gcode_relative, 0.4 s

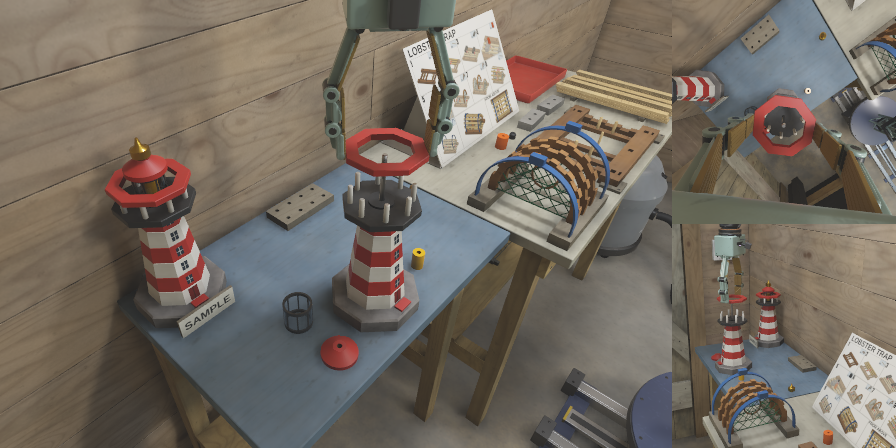R 717 583 327, 0 -1 -100, -70 -71 1, 113. Camera 374 1061 664, 52 -57 -64, -74 -67 0

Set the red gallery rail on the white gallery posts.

G91 G1 X-1.2 Y0.1 Z-22.0 A0.0 B0.0 C0.0 S88.8
